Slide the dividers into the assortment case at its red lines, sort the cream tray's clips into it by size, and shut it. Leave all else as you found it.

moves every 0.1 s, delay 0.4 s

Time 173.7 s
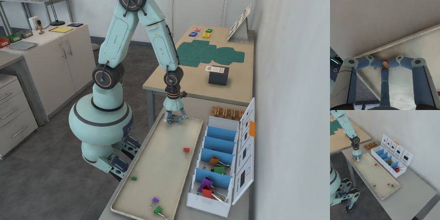C536 R511679472500600500535500406014t500484632i513507632m487507632e475538483

R520470490
R534473484
R540477481
R541478480
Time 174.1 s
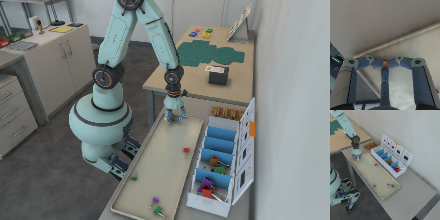C536 R511675472500600500535500406013t500485632i512507632m488506632e473537483

R541480480
R542483480
R544489479
R545495478500501499500
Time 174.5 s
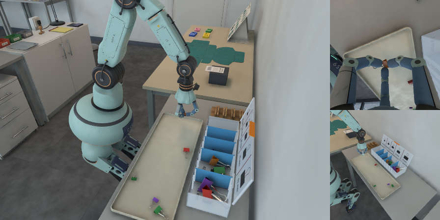C536 R526663465500600500535500406013t500485632i512507632m488506632e470536483

R546499478
R543502479
R530510485i498498499
R516516492
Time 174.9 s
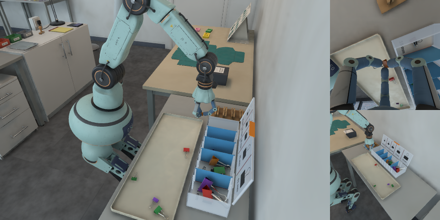C536 R544657455499600500535500406013t500485632i512507632m488506632e479540480

R506511497
hold
R500500500
hold
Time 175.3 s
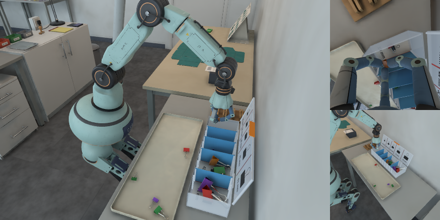C536 R560659448499600501534501406013t500485632i512507632m488506632e492549474

Rm501499500
R500499500t500501500i499499500m501500500
R500496500t500499500i501501500m499501500
R500490500t500497500i503502500m497502500
